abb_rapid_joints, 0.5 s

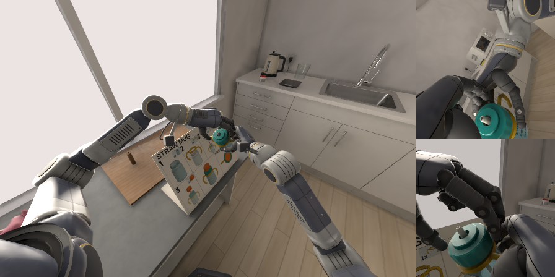R joints 29 41 -57 113 22 -58 58, 534 18 264, 34 67 -66, 90 -3 43, 52, tips 15 14 124, 21 82 125, 4 82 125, -12 79 122, -27 76 109. L joints 45 78 -65 97 103 -55 -43, 515 40 309, 37 -37 -85, -7 90 -42, 71, tips 15 -4 124, 23 -90 125, 6 -89 125, -10 -41 66, -21 -39 59. Torso joints 537. Base. Head 10 40. Camera 118 15 628, 75 13 -65, 17 -99 0
T_ROB_R: MoveAbsJ [28.9,41.4,-57.0,113.4,22.1,-57.6,58.0], vmax, fine, tool0;
T_ROB_R: g_MoveTo 52.4;
T_ROB_R: Set_thumb [15.3,14.3,124.4];
T_ROB_R: Set_index [20.9,81.6,125.5];
T_ROB_R: Set_middle [4.1,81.7,125.2];
T_ROB_R: Set_ring [-12.1,79.0,122.0];
T_ROB_R: Set_little [-27.4,76.4,109.5];
T_ROB_L: MoveAbsJ [45.3,78.4,-64.6,97.3,103.2,-55.2,-42.7], vmax, fine, tool0;
T_ROB_L: g_MoveTo 70.6;
T_ROB_L: Set_thumb [15.0,-4.0,124.1];
T_ROB_L: Set_index [23.3,-89.7,125.4];
T_ROB_L: Set_middle [6.4,-89.4,125.4];
T_ROB_L: Set_ring [-9.6,-40.5,65.5];
T_ROB_L: Set_little [-20.9,-38.9,59.1];
Set_torso [537.0];
Set_base [0.0,0.0,0.0];
Set_head [9.6,40.2];

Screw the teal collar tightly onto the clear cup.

T_ROB_R: MoveAbsJ [21.3,28.6,-56.3,116.7,-9.2,-55.9,72.2], vmax, fine, tool0;
T_ROB_R: g_MoveTo 37.7;
T_ROB_R: Set_thumb [18.1,56.2,110.4];
T_ROB_R: Set_index [20.3,56.7,120.5];
T_ROB_R: Set_middle [4.6,68.0,122.1];
T_ROB_R: Set_ring [-11.7,74.8,121.7];
T_ROB_R: Set_little [-27.4,76.3,109.5];
T_ROB_L: MoveAbsJ [48.5,79.1,-70.5,113.6,60.6,-48.5,28.5], vmax, fine, tool0;
T_ROB_L: g_MoveTo 70.8;
T_ROB_L: Set_thumb [15.5,-3.3,124.3];
T_ROB_L: Set_index [23.2,-89.8,125.3];
T_ROB_L: Set_middle [6.4,-89.3,125.4];
T_ROB_L: Set_ring [-9.7,-40.6,64.8];
T_ROB_L: Set_little [-21.6,-38.9,58.4];
Set_base [-0.1,-0.1,0.0];
Set_head [9.4,40.2];
